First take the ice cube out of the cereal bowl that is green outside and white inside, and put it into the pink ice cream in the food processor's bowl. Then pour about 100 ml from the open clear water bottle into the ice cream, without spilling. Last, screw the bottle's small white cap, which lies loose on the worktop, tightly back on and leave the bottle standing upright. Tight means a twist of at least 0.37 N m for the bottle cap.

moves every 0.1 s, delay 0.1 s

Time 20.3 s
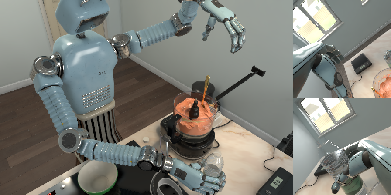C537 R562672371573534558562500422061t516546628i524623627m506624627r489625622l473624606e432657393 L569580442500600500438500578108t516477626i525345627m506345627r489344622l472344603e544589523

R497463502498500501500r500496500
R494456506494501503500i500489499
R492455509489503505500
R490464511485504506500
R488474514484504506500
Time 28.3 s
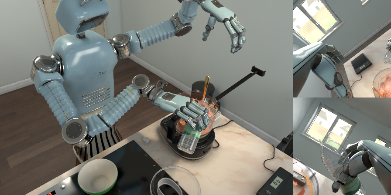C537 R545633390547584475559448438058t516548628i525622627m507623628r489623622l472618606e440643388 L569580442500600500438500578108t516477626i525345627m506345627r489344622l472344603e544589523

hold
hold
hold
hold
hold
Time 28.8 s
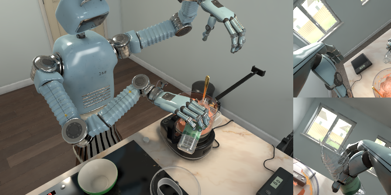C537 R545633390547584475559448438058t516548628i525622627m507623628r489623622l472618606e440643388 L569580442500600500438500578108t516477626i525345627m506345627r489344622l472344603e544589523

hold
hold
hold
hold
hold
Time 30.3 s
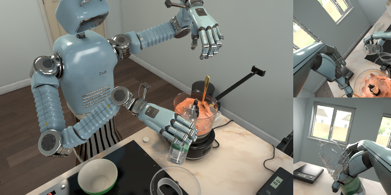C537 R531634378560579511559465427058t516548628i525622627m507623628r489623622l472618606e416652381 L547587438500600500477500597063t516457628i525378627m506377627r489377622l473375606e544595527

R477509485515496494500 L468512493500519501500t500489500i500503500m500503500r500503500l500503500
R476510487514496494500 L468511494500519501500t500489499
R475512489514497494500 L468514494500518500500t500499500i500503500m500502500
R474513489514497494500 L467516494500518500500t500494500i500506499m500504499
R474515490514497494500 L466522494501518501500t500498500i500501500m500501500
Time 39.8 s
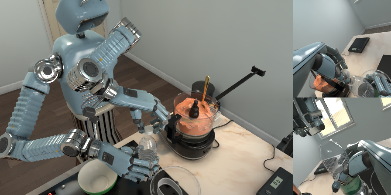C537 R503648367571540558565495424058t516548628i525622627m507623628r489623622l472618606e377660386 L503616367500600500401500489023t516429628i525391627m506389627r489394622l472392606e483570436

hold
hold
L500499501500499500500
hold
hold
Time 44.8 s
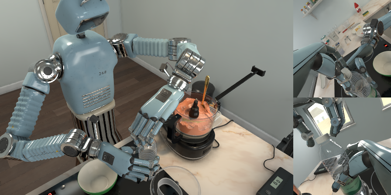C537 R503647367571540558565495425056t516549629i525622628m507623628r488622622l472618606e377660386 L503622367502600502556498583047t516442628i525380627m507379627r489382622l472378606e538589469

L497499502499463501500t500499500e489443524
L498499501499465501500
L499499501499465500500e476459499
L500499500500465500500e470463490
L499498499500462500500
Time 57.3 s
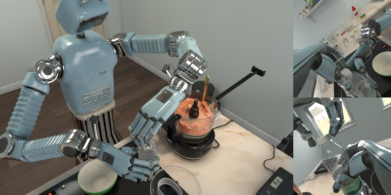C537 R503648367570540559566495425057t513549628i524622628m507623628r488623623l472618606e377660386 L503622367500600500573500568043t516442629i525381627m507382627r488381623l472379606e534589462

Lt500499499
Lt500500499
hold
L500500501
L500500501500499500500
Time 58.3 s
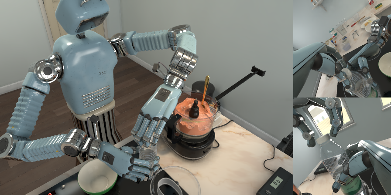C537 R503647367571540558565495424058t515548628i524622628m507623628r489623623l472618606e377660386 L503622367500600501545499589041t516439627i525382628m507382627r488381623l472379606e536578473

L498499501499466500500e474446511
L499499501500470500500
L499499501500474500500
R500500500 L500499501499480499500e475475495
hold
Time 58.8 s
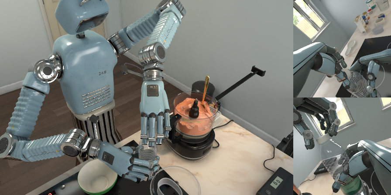C537 R503647367571540558565495424058t515548628i524622628m507623628r489623623l472618606e377660386 L502622367499600500490500599041t516439627i525382628m507382627r488381623l472379606e522556474

L500499500500498500500
L501500500
hold
hold
L500499501t500495500i500505500m500505500r500505500l500505500
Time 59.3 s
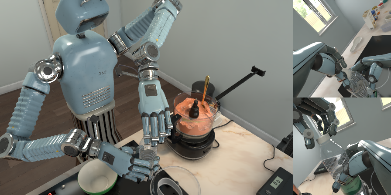C537 R503648367571540558565495424058t515548628i524622628m507623628r489623623l472618606e377660386 L503622367499600500485500599041t516439627i525382628m507382627r488381623l472379606e521555474

hold
L501500501i500505500m500505500r500505500l500505500
L500500501t500497499i500505500m500505500r500505500l500505500
Lt500494501i500505500m500505500r500505500l500505500
Lt500492500i500505500m500505500r500505499l500505500
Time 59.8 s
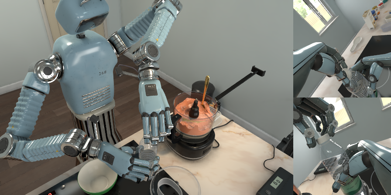C537 R503648367571540558565495424058t515548628i524622628m507623628r489623623l472618606e377660386 L503622368499600500485500599028t516434627i525389628m507389628r488388623l472386606e521555474

Rt502511500i500489498r499498500 Lt500496501i500500499m500500499r500506499l500505500
L500500501500501499500t500492498i499505499m500503499r500504500
L500500501500508500500t501484495i499511497m500506498
L500500500500515500500t501478493i499516497m499509498
L501500500500517500500
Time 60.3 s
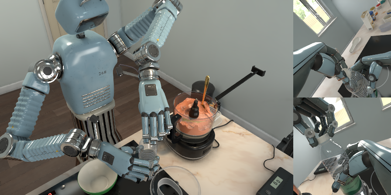C537 R502648367571540558565495424058t517548628i525622628m507623628r488623623l472618606e377660386 L503622368500600500493500600022t516428627i525390627m507390627r488395623l472392606e525559475

L501500500500518500500m500509498
L500499501500517500500t501482494i497517496
L500499501500515500500
L500500500500512501500
L499500500500510501500
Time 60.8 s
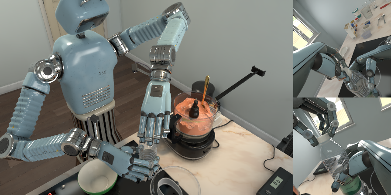C537 R503647367571540557564494424058t517548628i525622627m507623627r488622623l472618606e377661387 L503622367501600500523500597021t519427628i524389628m506391627r488395623l472392606e533570475

hold
L499500501500503500500
Lt497481493
hold
L499500501500502501500
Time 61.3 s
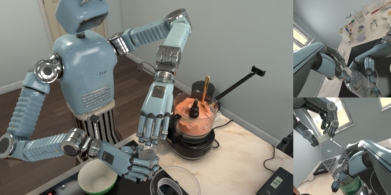C537 R503647367571540557564494424058t517548628i525622627m507623627r488622623l472618606e377661387 L503622367500600500529500596020t520427628i524388628m506392627r488395623l472392606e534573475

L498500502500507501500
L498500502500512500500
Rt499511500r501498500 L499500501500514500500t495481493i499518496m501507498e504516492
L499500501500514500500
L498500501501510501500
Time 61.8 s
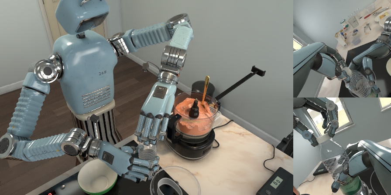C537 R503647367572540557564494423058t517547628i525622627m507623627r488622623l472618606e378661387 L503622367500600499543500590020t520427628i525388628m506392627r488395623l472392606e536579473

hold
hold
Lt497486495i499514497m500504499
Lt501495499i500505500m500501500
Lt503501499i500499500m500498500r500499500l500499500
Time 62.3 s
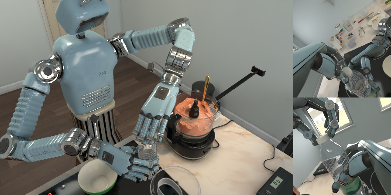C537 R503647367572540557564494424058t516547628i525622627m507623627r489623623l472618606e377661387 L503622367500600500548500588020t516426628i525388628m506393627r488395623l472392606e536580472

Lt502503499i500497500m500496500r500496500l500496500
Lt501504499i500496500m500494500r500494500l500494500
Lt499516499i499484499m500486501r500484501l501484499
Lt499523501i499477499m500476500r500476500l501476500
Lt499520501i499485499m500478500r500479500
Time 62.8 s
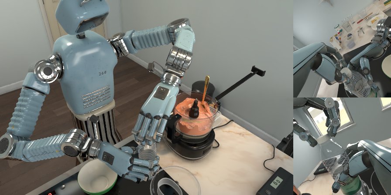C537 R503648367571540558565494424058t516547628i525622627m507623627r489623623l472618606e377660386 L503622367499600500549500587043t518437627i525375628m506382628r488383624l473380606e536580472

Lm500488499r500487499
Lt499506498i500501500l499495500
hold
hold
L500499500
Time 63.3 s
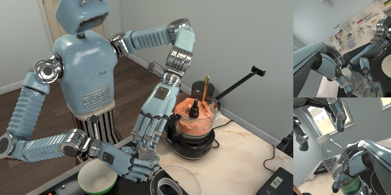C537 R503648367571540558565495424058t516547628i525622627m507623627r489623623l472618606e377660386 L503622367499600500549500587075t516456628i525365627m506365627r488365623l472362606e536581472

L500495500
L500489501
L500480501
L502472503500499499500
R506499501 L507467509500496499500e497483511
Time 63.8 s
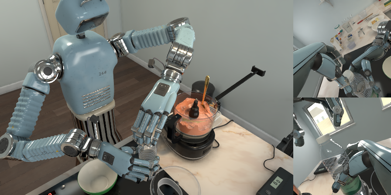C537 R503648367571540558565495424058t516547628i525622627m507623627r489623623l472618606e377660386 L503615367500600500549500587075t516457628i525365627m506365627r488365623l472362607e535578472

R514500501 L513464517500493500500e499479521
R525500502 L520467525500490500500e502480529
R535501503500501500500 L525472529500488500500e503483534
R545501503t502512501i499489500m499493500r500498499 L525474529500488500500
R551501504 L524476529500488500500
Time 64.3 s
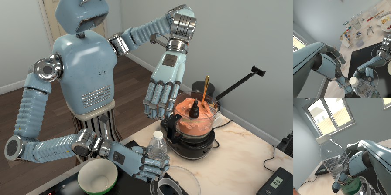C537 R516648368571540558565495424058t516547628i525622627m507623627r489623623l472618606e394663386 L513598379500600500533500594075t516457628i525365627m506365627r488365623l472362607e536568488

R553501504499502500500 L521479525500490500500
R553501504 L516482520501492500500
R554501503 L511488514501494500500
R553503502500502500500 L506493508500496500500
R549512503 L503496504
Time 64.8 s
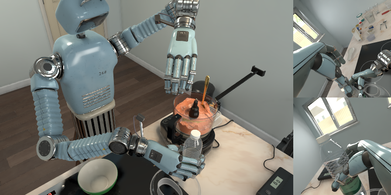C537 R546649370571540557564495424056t517549629i525622628m507623628r489622622l472618606e422660389 L522589390500600500517500599075t516457628i525365627m506365627r488365623l472362607e536565498

R543522503499502499500
R528534502
R513542501500502500500
R504538500
R500528500t499509500i499488499r500497500
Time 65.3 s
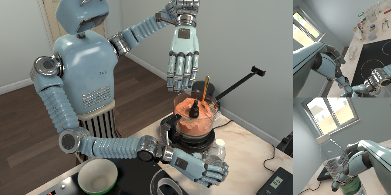C537 R562666371572540556563494423056t517549629i525622628m507623628r489622622l472618606e433660396 L523588391500600500516500599075t516457628i525365627m506365627r488365623l472362607e536565499

R499519500
R499513499
R499506500 L499500500
hold
hold
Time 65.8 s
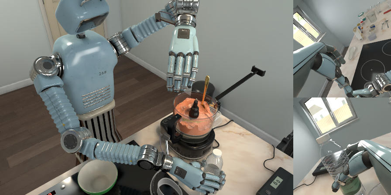C537 R562673371573540555563494422056t516549629i525622628m507622628r488622622l472618606e433661397 L523588391500600500516500599075t516457628i525365627m506365627r488365623l472362607e536565499

hold
hold
R500501500t500508500i499491499m500495499r500498500
Rt500503500i500497500m500498500r500499500
Rt500499500i500501500m500501500r500501500l500501500
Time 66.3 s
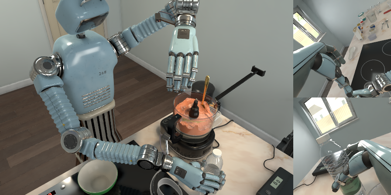C537 R562673371573540555562494422057t516549629i524622628m507623628r488622622l472618606e433661397 L522588391500600500516500599075t516457628i525365627m506365627r488365623l472362607e536565499

Rt500497500i500503500m500503500r500503500l500504500
Rt500496500i500505500m500505500r500505500l500506500
Rt499487500i500523499m500521498r500520502l500526500
Rt500474495i500531498m500531498r500529500l500532498
Rt500477496i500521499m500525499r500522499l500527495
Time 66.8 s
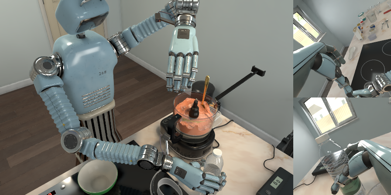C537 R562674371573540555562494422083t516539629i525639628m507638628r488637624l472638608e433661397 L523588391500600500516500599075t516457628i525365627m506365627r488365623l472362607e536565499

Rt500487497i500510499m500511499r500512498l501508498
Rt500498500r500505499l501500500
Ri500501500l500501500
hold
Rt500501500
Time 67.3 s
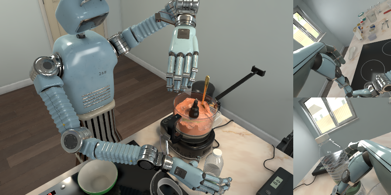C537 R562674371573540555562494422108t516522626i525655627m507655627r488655622l472655603e433661397 L523588391500600500516500599075t516457628i525365627m506365627r488365623l472362607e536565499

hold
hold
hold
R499499500
hold
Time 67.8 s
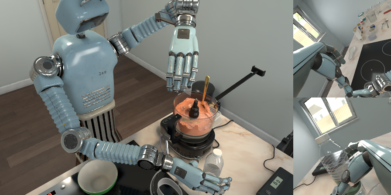C537 R562674371573540555562494422108t516523627i525655627m507655627r488656622l472655604e433661397 L523588391500600500516500599075t516457628i525365627m506365627r488365623l472362607e536565499

hold
R497499498
R493498495
R488497491e488496488
R483495488e483495485
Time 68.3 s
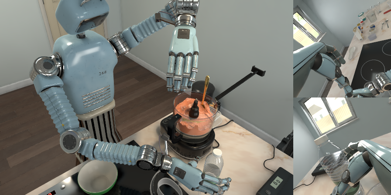C537 R560673370573540555562494422108t516523627i525655627m507655627r488656622l472655604e430661394 L523588391500600500516500599075t516457628i525365627m506365627r488365623l472362607e536565499

R477491483e478496483
R472488481e473495482
R469479481e471493481
R468470484
R470465488
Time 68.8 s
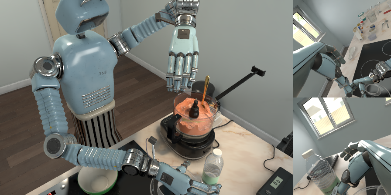C537 R546665360573540555562494422108t516523627i525655627m507655627r488656622l472655604e416658385 L522588391500600500516500599075t516457628i525365627m506365627r488365623l472362607e536565499

R472462491
R475463493
R478467494
R482473495
R486479496
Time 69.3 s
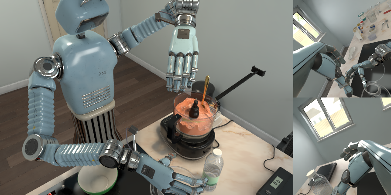C537 R532647355573540555562494422108t516523627i525655627m507655627r488656622l472655604e404652379 L522588391500600500516500599075t516457628i525365627m506365627r488365623l472362607e536565499

R491486497
R495490498
R497495500
hold
R500500500
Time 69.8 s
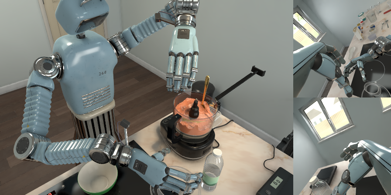C537 R528641354573540555562494422108t516523627i525655627m507655627r488656622l472655604e402650377 L522588391500600500516500599075t516457628i525365627m506365627r488365623l472362607e536565499

hold
hold
hold
hold
hold
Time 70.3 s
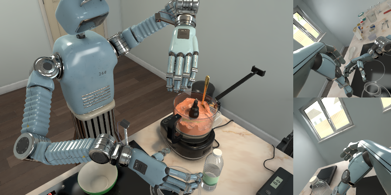C537 R528641353573540555562494422108t516523627i525655627m507655627r488656622l472655604e402650377 L522588391500600500516500599075t516457628i525365627m506365627r488365623l472362607e536565499

hold
hold
hold
hold
hold
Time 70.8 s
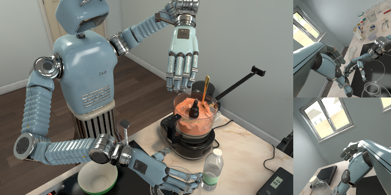C537 R528641353573540555562494422108t516523627i525655627m507655627r488656622l472655604e402650377 L522588391500600500516500599075t516457628i525365627m506365627r488365623l472362607e536565499

hold
hold
hold
hold
hold
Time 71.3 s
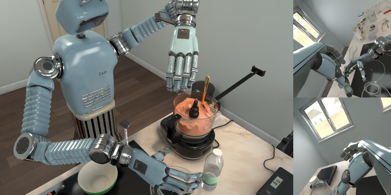C537 R528641353573540555562494422108t516523627i525655627m507655627r488656622l472655604e402650377 L522588391500600500516500599075t516457628i525365627m506365627r488365623l472362607e536565499

done
